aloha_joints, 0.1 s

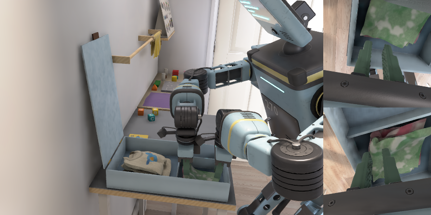R joints 105 -7 -91 70 -94 94 92, 458 88 85, -10 -10 -99, -26 -96 12, 18. L joints 108 41 -97 131 -103 77 -104, 357 115 87, 3 -13 -99, -26 -96 12, 18. Torso joints 428. Base. Camera 663 890 648, -13 -92 -38, -99 12 4
[1.880, 0.719, -1.697, 2.286, -1.801, 1.342, -1.814, 0.16, 1.841, -0.117, -1.589, 1.221, -1.639, 1.637, 1.613, 0.16, 0.428, 0.000, 0.000, 0.000]

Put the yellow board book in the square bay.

[1.911, 0.716, -1.671, 2.295, -1.755, 1.373, -1.809, 0.16, 1.867, -0.108, -1.568, 1.243, -1.624, 1.655, 1.625, 0.16, 0.428, 0.000, 0.000, 0.000]
